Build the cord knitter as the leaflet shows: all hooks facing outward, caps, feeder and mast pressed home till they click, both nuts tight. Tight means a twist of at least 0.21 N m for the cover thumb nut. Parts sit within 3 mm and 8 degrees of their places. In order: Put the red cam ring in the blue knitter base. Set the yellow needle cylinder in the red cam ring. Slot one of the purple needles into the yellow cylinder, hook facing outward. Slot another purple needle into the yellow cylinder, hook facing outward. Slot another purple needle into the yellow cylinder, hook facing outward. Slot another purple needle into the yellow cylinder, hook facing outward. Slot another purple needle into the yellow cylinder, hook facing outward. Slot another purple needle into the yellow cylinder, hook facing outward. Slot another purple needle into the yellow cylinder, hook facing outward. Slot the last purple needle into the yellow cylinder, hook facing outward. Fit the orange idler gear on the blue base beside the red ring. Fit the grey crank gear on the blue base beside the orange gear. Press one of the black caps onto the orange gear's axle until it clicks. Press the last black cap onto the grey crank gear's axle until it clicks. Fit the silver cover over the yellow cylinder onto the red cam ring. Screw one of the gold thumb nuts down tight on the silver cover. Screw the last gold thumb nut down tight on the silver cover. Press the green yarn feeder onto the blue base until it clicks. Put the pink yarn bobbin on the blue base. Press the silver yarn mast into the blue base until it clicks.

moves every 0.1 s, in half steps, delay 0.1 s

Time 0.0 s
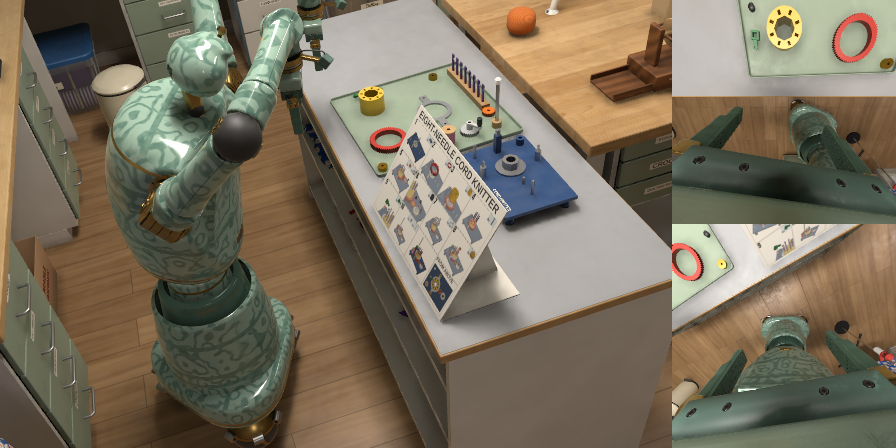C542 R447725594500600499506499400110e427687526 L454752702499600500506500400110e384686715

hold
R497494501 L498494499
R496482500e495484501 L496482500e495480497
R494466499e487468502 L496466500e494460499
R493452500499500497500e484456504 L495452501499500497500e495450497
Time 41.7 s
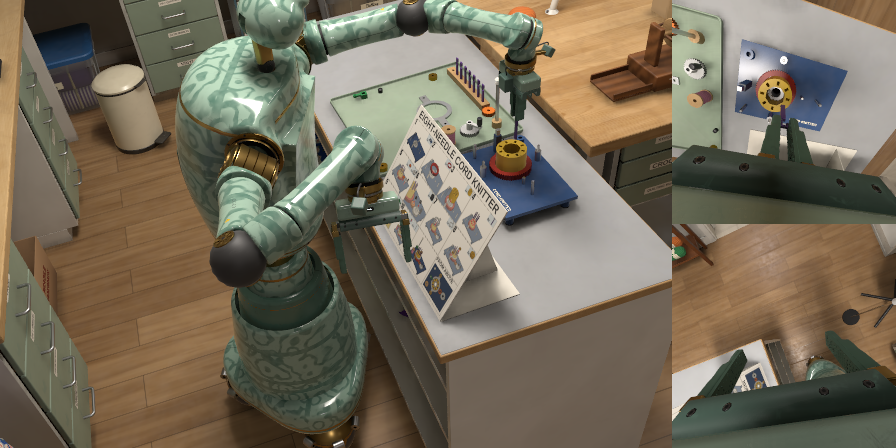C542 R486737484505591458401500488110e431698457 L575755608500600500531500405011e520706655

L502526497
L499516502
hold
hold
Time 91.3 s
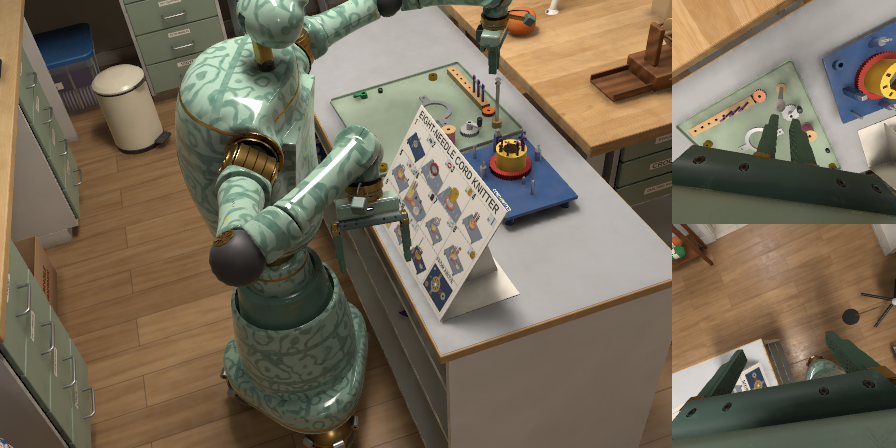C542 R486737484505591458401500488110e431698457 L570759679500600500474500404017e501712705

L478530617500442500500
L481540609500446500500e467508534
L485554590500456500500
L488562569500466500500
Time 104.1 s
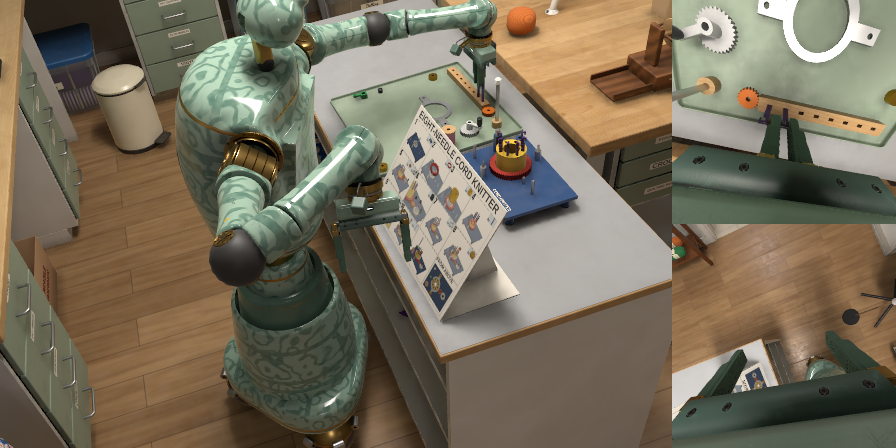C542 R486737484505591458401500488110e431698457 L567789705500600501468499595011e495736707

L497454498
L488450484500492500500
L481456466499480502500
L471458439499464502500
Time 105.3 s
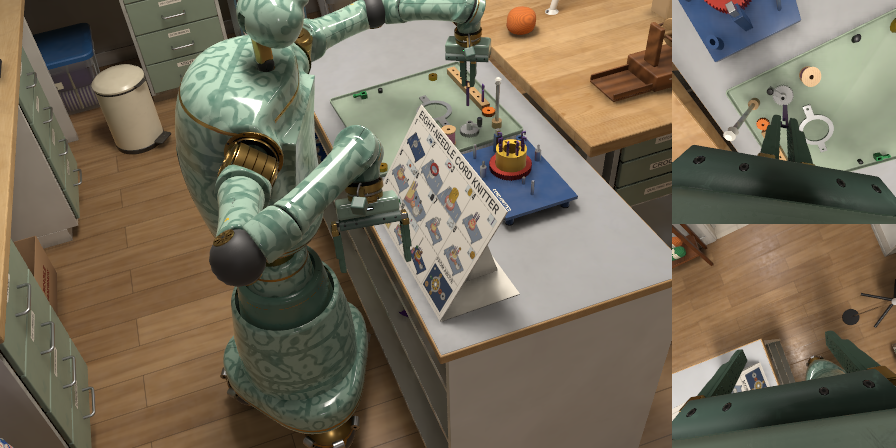C542 R486737484505590458401500488110e431698457 L554764665500600500401500517011e498722707

L508470414497424501500
L516470412500422500500
L525470413500422500500
L541472413500424500500
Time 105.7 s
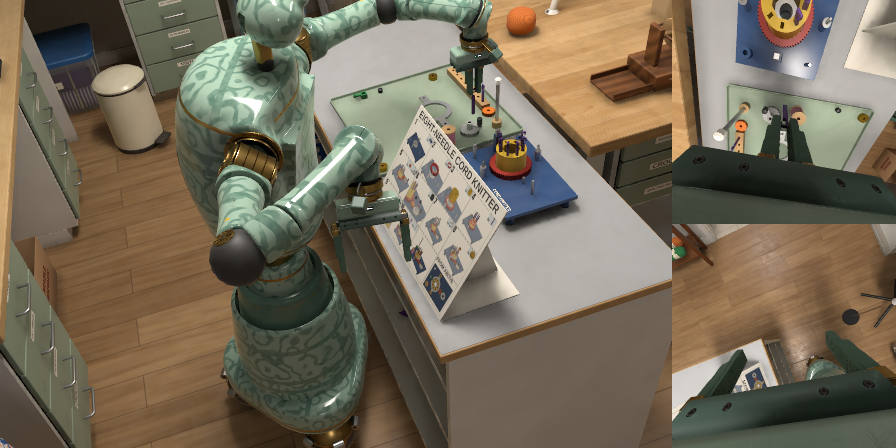C542 R486737484505590458401500488110e431698457 L556758645500600501409500459011e508714695

L556474412500426500500
L568480419498434499500
L573490434499446497500
L559506458499464497500
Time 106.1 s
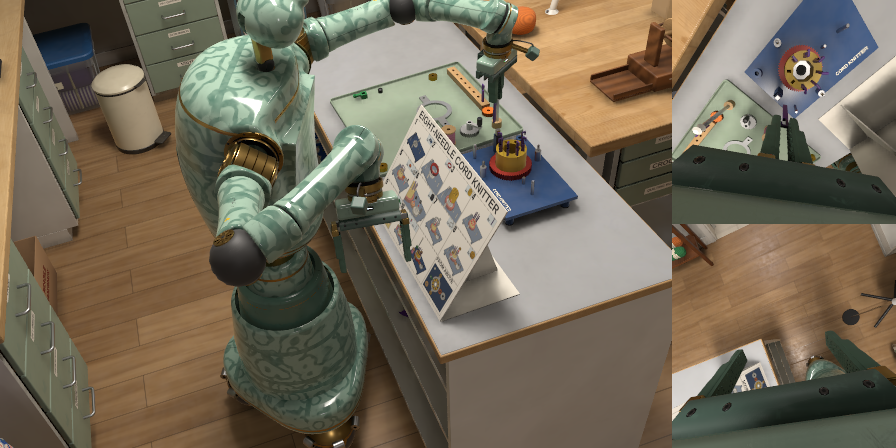C542 R486737484505590458401500488110e431698457 L569753627499600501442500418011e518707673

L541518477499478497500
L518526492
L504526500
L501516503
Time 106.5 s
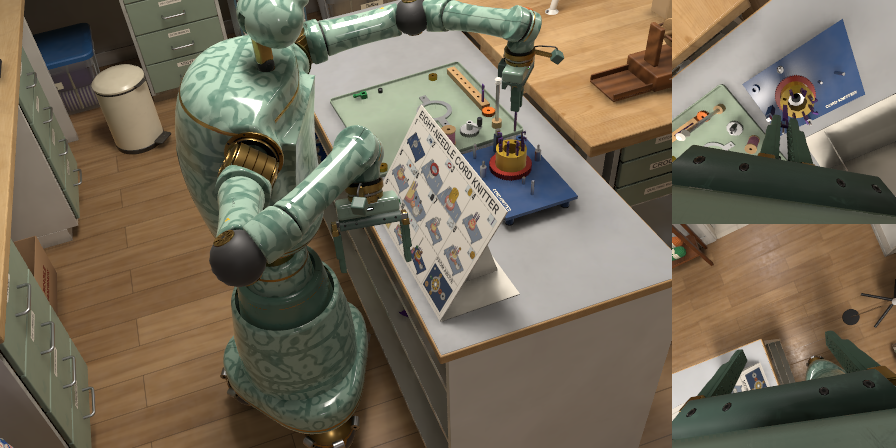C542 R486737484505591458401500488110e431698457 L577757622500600501454500411011e519710666

hold
hold
hold
hold
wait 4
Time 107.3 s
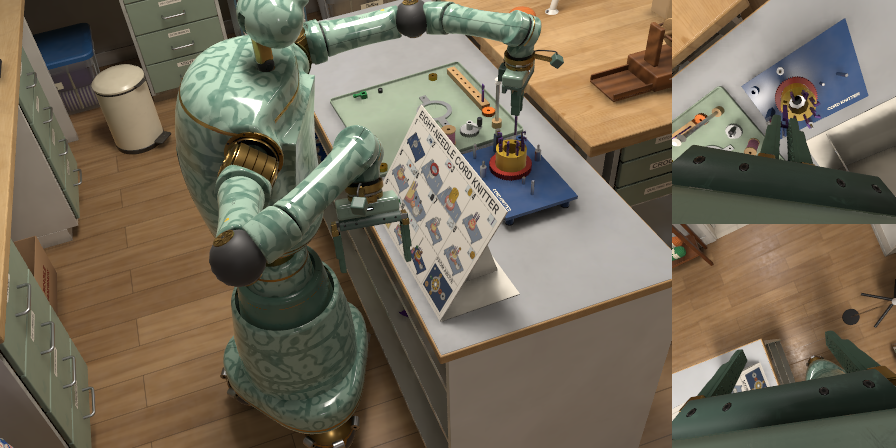C542 R486737484505591458401500488110e431698457 L577759622500600500454500411011e519710666

L498512499
L498524499500502500500
L500526500
L500518500
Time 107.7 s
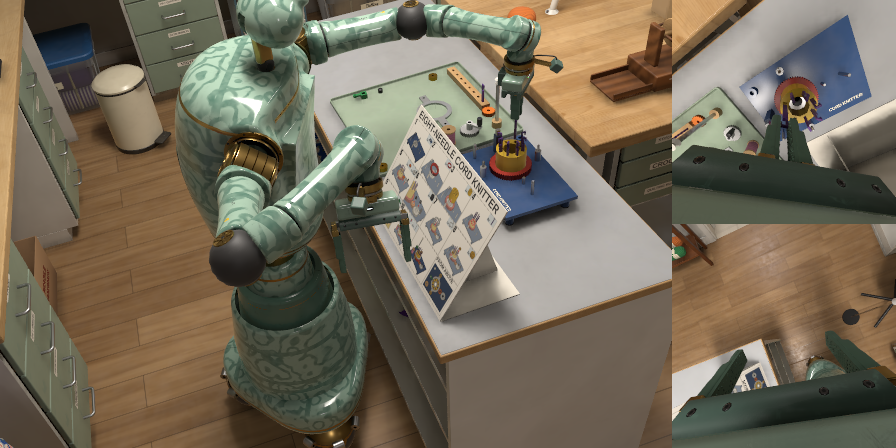C542 R486737484505591458401500488110e431698457 L577763622500600500453500412011e519713666

L500514500
L500510500
L500506500
hold
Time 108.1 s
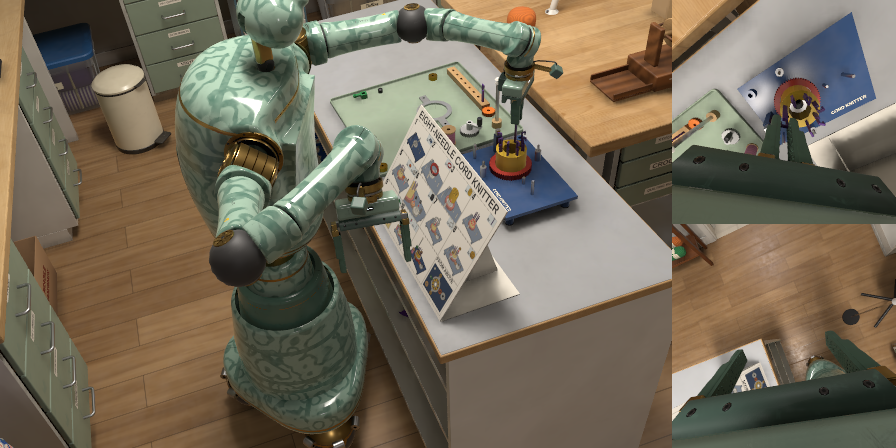C542 R486737484505591458401500488110e431698457 L577765622500600500453500412011e519714666

hold
L497512501
L499524502
L499530502
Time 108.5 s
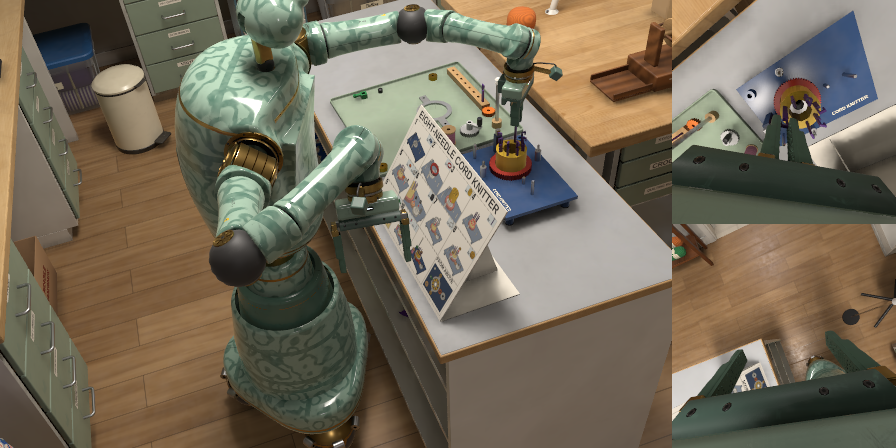C542 R486737484505591458401500488110e431698457 L577768622500600500453500412011e519716666

L500528500
L500520500
L499514502
L499506502501500498500
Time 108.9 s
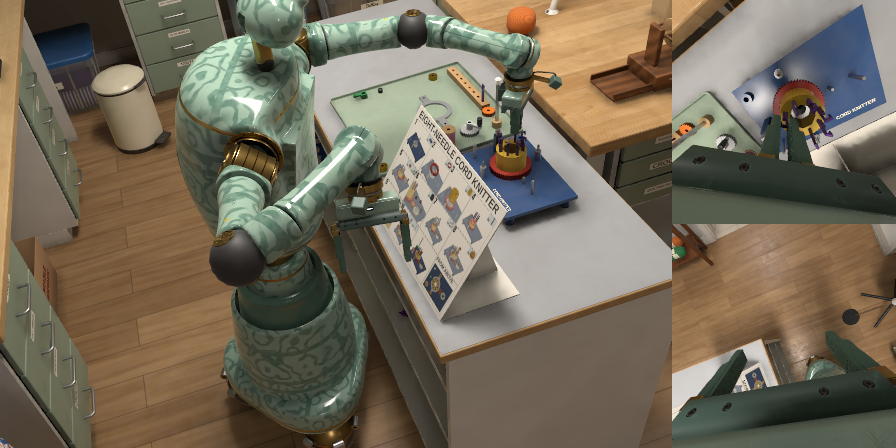C542 R486737484505591458401500488110e431698457 L577773622500600500453500412011e519718666

hold
hold
L500502500500500500510
L500502500500500500506
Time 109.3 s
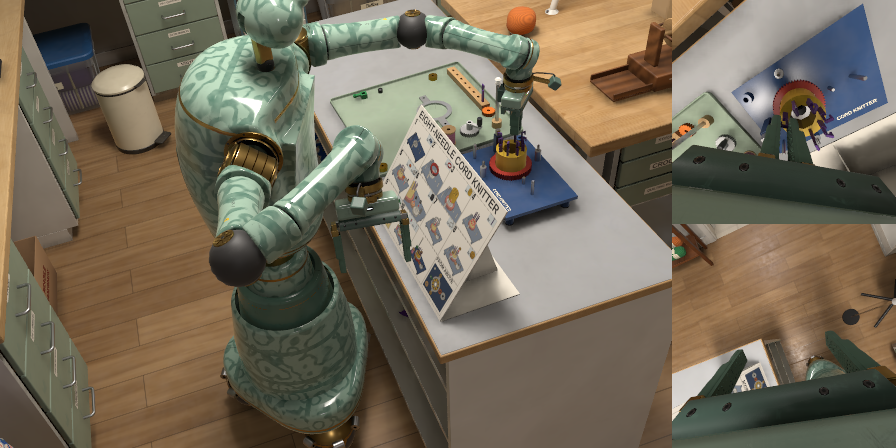C542 R486737484505591458401500488110e431698457 L577773622500600500453501412012e519718667

hold
hold
hold
hold
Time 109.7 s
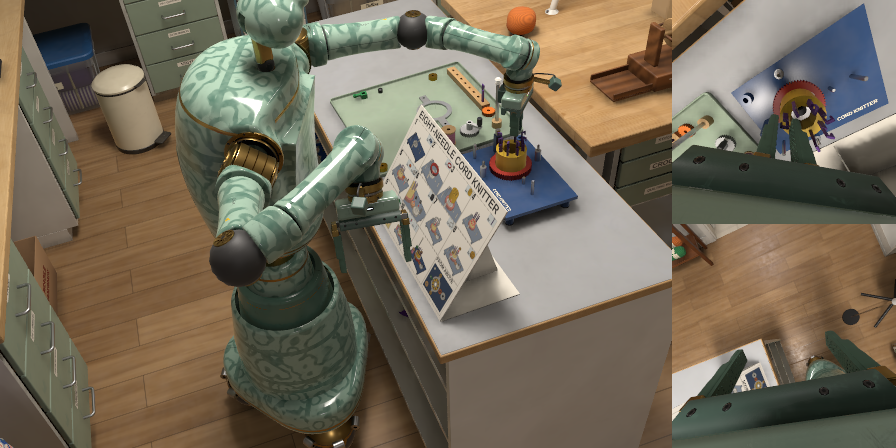C542 R486737484505591458401500488110e431698457 L577774622500600500453501412017e519719666

hold
L499478502
L498458508500498500500
L495456529500494500500
L492460553500490500500
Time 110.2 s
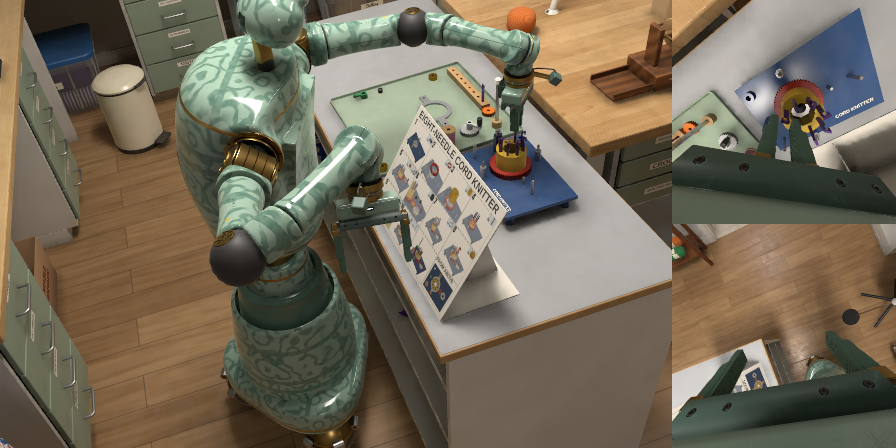C542 R486737484505591458401500488110e431698457 L577768624501600500454501411017e519715669

L491464583500482500500
L489470602500476500500
L487478610499470502500
L486484616501464503500
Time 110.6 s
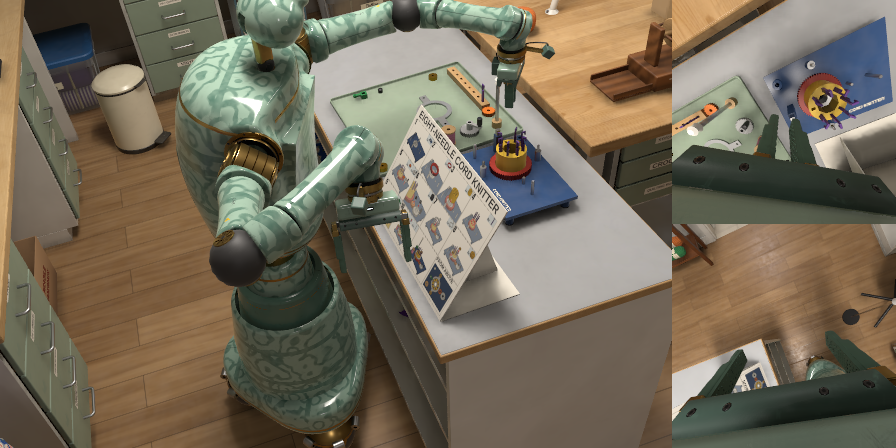C542 R486737484505591458401500488110e431698457 L575761643501600500468501405017e514711685

L486492616501462503500
L487498615499462502500
L487506615500462500500
L487516615502462501500
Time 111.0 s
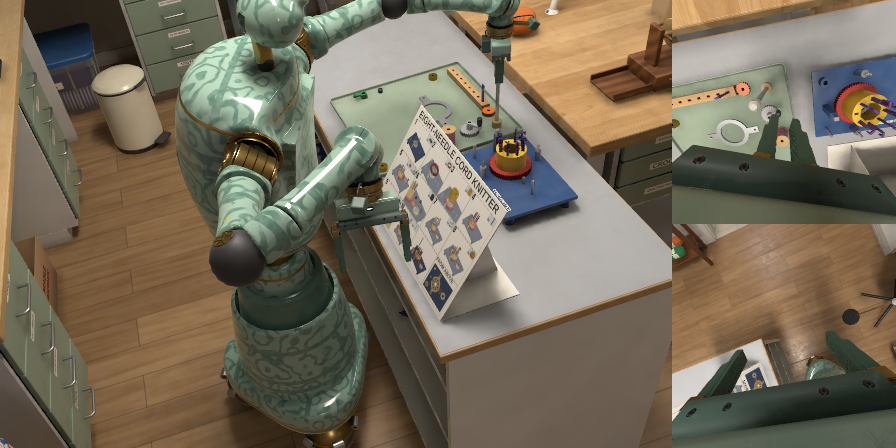C542 R486737484505591458401500488110e431698457 L572759668500600500497500400017e505711700

L487530610502464501500
L489542602500468500500
L491556583500474500500
L493566563500480500500
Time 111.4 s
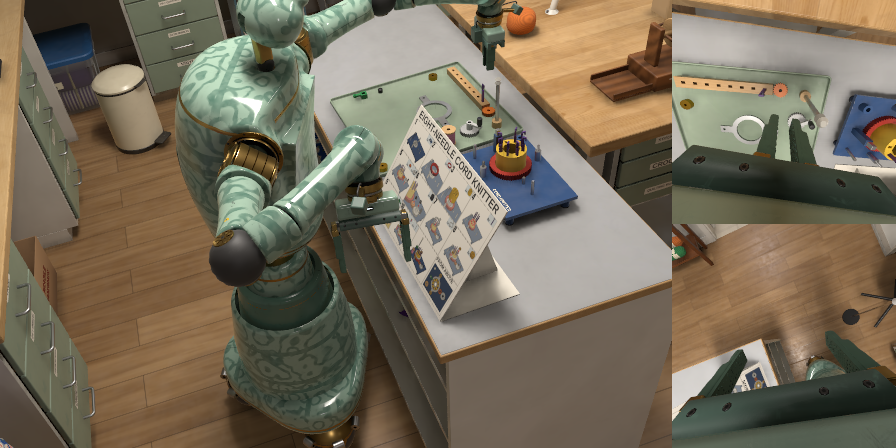C542 R486737484505591458401500488110e431698457 L570767692500600500523500403017e499715707

L496560535500486500500
L497546512501492498500
L498524503
L499506502
